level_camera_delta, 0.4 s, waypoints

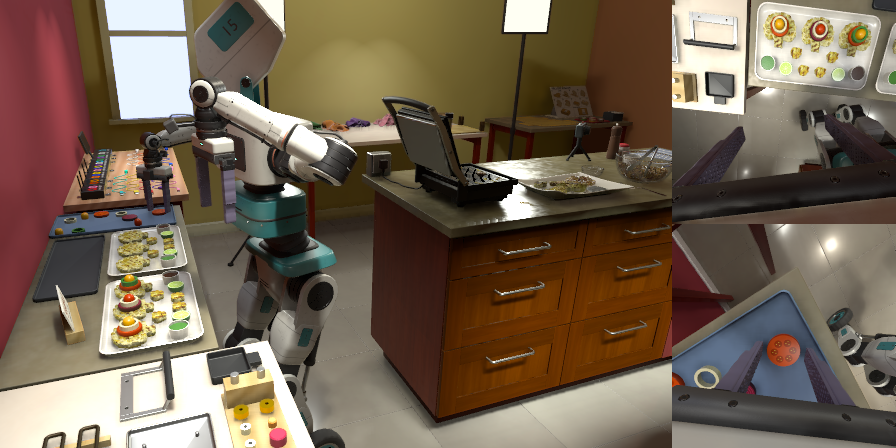R -677 622 1888, 1 100 0, 95 -1 -33, 67. L -269 371 1122, 0 100 0, -57 0 82, 128. Base. Camera 648, 0 34 94, 100 0 0

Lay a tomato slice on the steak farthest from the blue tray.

R500508500500500501500 L500500500 B500500500
